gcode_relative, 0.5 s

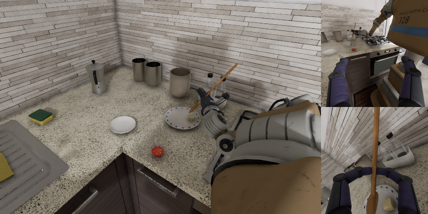R 289 -752 154, 49 -87 -7, -67 -32 -67, 5, tips 0 -12 129, 0 10 130. L 342 74 211, -45 -88 -13, -89 44 7, 126, tips 0 75 146, 0 -74 147. Camera 68 -74 565, 47 -67 -58, -82 -58 0

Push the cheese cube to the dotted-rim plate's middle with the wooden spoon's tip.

T1 G91 G1 X-0.4 Y-1.5 Z-1.6 A-0.7 B1.0 C0.1 S0.0
T2 G91 G1 X-0.3 Y0.4 Z0.0
